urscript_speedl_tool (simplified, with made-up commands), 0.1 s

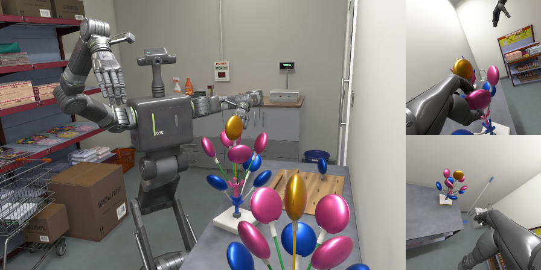R -264 138 937, 0 100 1, 48 0 -88, 96, tips 15 -12 123, 21 106 124, 4 106 125, -13 107 122, -28 104 102. L 101 381 1313, -34 83 -45, -1 47 88, 36, tips 15 -23 125, 20 -75 127, 4 -73 126, -10 -40 66, -21 -39 60. Base. Camera 1547, -2 28 96, 100 6 0

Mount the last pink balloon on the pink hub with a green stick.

right: speedl(in_tool([0.000, 0.000, 0.000, 0.00, 0.00, 0.00]), a=5)
right: rq_move(0)
right: set_thumb([0.000, 0.000, 0.000])
right: set_index([0.000, 0.000, 0.000])
right: set_middle([0.000, 0.000, 0.000])
right: set_ring([0.000, 0.000, 0.000])
right: set_little([0.000, 0.000, 0.000])
left: speedl(in_tool([0.008, -0.001, -0.063, 0.00, 0.00, 0.00]), a=5)
left: rq_move(151)
left: set_thumb([0.000, 0.013, 0.001])
left: set_index([-0.005, -0.010, 0.000])
left: set_middle([0.000, -0.015, 0.001])
left: set_ring([0.000, 0.000, 0.000])
left: set_little([0.000, 0.000, 0.000])
set_base([0.000, 0.000, 0.00])
